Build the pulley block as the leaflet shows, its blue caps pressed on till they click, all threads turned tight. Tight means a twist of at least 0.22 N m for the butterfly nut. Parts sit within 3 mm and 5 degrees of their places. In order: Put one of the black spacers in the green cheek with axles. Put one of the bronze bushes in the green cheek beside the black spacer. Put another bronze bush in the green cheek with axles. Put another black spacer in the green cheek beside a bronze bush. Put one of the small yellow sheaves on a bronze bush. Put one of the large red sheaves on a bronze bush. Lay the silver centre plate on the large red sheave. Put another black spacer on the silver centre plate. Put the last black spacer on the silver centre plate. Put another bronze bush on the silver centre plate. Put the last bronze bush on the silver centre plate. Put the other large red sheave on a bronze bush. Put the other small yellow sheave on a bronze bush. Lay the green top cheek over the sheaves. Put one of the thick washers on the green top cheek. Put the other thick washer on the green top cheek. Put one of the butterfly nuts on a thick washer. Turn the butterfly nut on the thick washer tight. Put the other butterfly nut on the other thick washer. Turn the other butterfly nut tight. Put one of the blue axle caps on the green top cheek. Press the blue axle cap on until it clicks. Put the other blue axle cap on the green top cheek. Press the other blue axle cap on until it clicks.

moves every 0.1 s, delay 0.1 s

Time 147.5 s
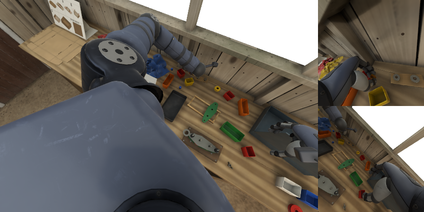C566 R595604264500600500539500592060t515509624i524584625m506585626r490540565l478538559e599591170 L554666386514598515517512402008t516466624i524443625m506444625r490460558l479460553e487576366 E562566

L488483455500519500500r499499499l500499499
L488484454499519500500e483490503
L489484453499519500500e487491502
L491485451500519500500m500505498r500499499l500499499
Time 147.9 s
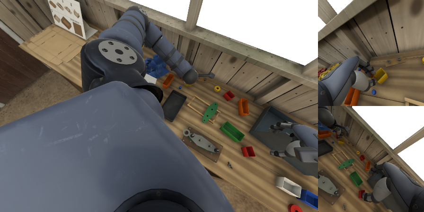C566 R595604264500600500539500592060t515509624i524584625m506585626r490540565l478538559e599591170 L549658367517598510489512401008t515466624i524443625m506443625r490459557l478459552e477571368 E562566

L493488449500518501500
L495491448499517500500
L498495448499516500500e511507498
L502499447500515500500
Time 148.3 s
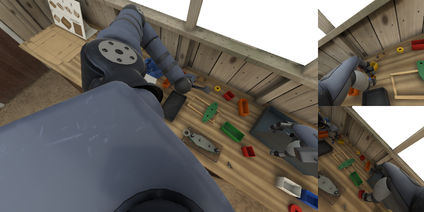C566 R595604264500600500539500592060t515509624i524584625m506585626r490540565l478538559e599591170 L546653345519598505463512408008t515466624i524443625m507443625r490458556l478458551e475572368 E562566

L507500447500514500500
L508501447500514500500e530520491
L509500447500515500500e533519489
L509499447499515500500e533519487
